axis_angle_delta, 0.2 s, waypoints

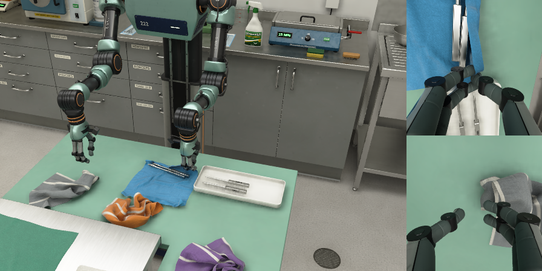R 595 -112 937, 0 12 -99, 100 1 0, 27, tips 0 -23 145, 12 21 147, -12 21 146. L 476 259 899, -17 2 -98, -98 11 17, 0, tips 0 3 145, 12 -6 147, -12 2 145. Base. Camera 1690 709 1884, -79 -27 -55, -32 95 1

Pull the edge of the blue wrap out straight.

right position: 0.0 0.0 0.0; gripper: 2.7; thumb: 0.0 0.0 0.0; index: 0.0 0.1 0.0; middle: 0.0 0.0 0.0
left position: -0.3 0.0 0.0; rotation: -0.01 0.24 0.97 0.4; gripper: 0.1; thumb: 0.0 -2.1 -1.3; index: 0.0 2.0 -1.0; middle: 0.0 1.4 -0.8
base: 0.0 0.0 0.0
